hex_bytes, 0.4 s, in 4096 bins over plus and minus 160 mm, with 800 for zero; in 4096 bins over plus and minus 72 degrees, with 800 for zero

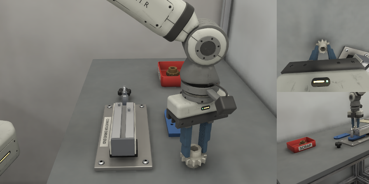R 113 356 474, 1 100 0, -93 1 -36, 29. Camera 397, 0 43 90, 100 1 0

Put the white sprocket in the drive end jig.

6EA84D6357FD7FF847FFF
